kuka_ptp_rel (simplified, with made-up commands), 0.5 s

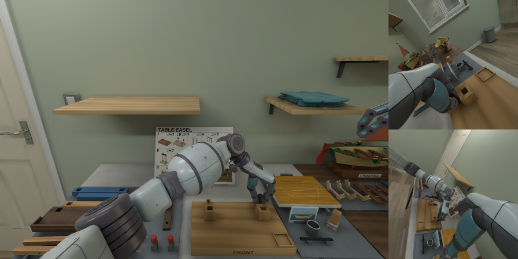R joints 104 81 -46 92 121 -81 -40, 649 -510 1206, 12 17 -98, 57 80 21, 119, tips 21 -14 152, 30 130 154, 6 130 155. L joints 101 0 -64 56 89 -72 -49, 811 -258 890, -2 -5 -100, 9 99 -5, 3, tips 20 -46 153, 26 -70 154, 6 -70 154. Torso joints 398. Base. Head 0 20. Camera 242 0 1389, 94 0 -34, 0 -100 0

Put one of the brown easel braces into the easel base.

R: PTP_REL {A1 0.01, A2 -0.18, A3 -0.04, A4 -0.25, A5 -0.09, A6 -0.07, A7 -0.07}
L: PTP_REL {A1 -0.65, A2 -0.27, A3 -0.05, A4 -0.78, A5 -0.27, A6 0.41, A7 -0.81}
L: GRIP(0.0)
L: SET_thumb({thumb_x -1.1, thumb_y 0.0, thumb_z 0.0})
L: SET_index({index_x 0.2, index_y 1.0, index_z -0.3})
L: SET_middle({middle_x -0.2, middle_y 0.6, middle_z -1.0})
